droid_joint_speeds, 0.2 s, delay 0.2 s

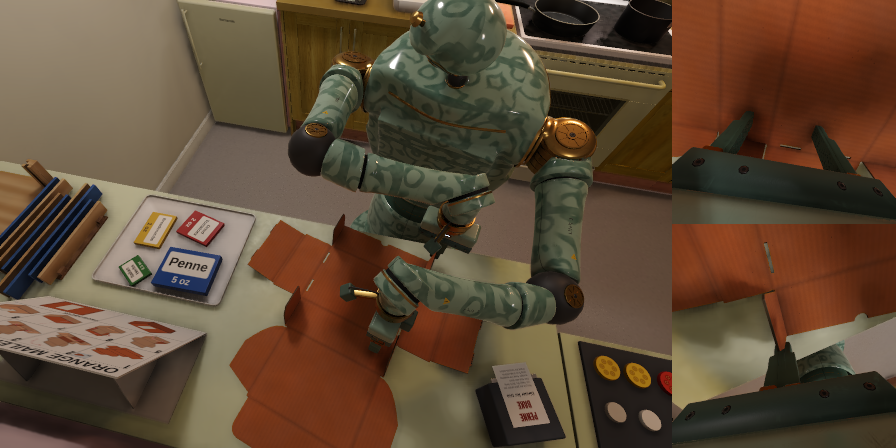R joints 121 -8 -94 103 129 -100 139, 386 109 42, -1 0 -100, 3 -100 0, 0. L joints 95 18 -68 89 122 -133 26, 595 73 14, 0 0 -100, -100 -3 0, 82. Torso joints 98. Base. Camera 852 74 711, -52 -25 -82, -48 88 4

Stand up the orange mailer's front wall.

[0.17, 0.01, 0.02, 0.15, -0.22, -0.07, 0.05, 1.00, 0.00, 0.00, 0.00, -0.01, -0.01, 0.00, -0.01, 0.25, 0.001, 0.000, 0.000, 0.00]
